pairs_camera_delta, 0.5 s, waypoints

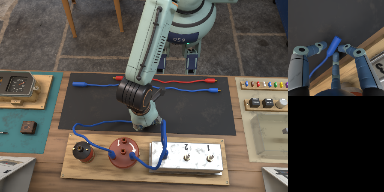R 13 91 806, 15 39 91, 26 87 -42, 24, tips 0 -34 147, 12 7 146, -12 6 146. Base. Camera 772, -1 -46 -89

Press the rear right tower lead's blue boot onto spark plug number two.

position x=+0 y=+0 z=+1 rotation rx=+0.1 ry=+0.1 rz=+0.0 grip=-21 thumb thumb_x=+0 thumb_y=+21 thumb_z=+3 index index_x=+0 index_y=+0 index_z=+0 middle middle_x=+0 middle_y=+0 middle_z=+1 | base forward=+0 left=+0 turn_left=+0.0
